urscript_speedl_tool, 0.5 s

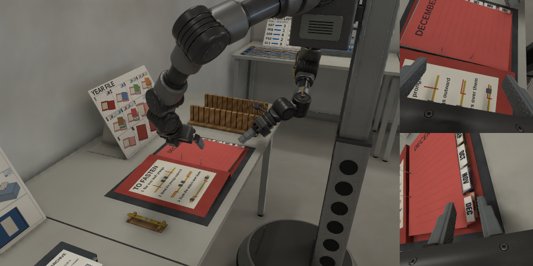R 184 650 1302, -77 63 -10, 33 53 78, 32. L -44 545 1068, 28 71 65, 92 0 -40, 110. Base. Camera 690, 0 43 90, 100 -1 0

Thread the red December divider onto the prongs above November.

speedl(in_tool([0.064, -0.084, 0.070, 0.00, 0.00, 0.00]), a=5) # right
rq_move(182) # right
speedl(in_tool([0.000, 0.000, 0.000, 0.00, 0.00, 0.00]), a=5) # left
rq_move(0) # left
set_base([0.000, 0.000, 0.000])
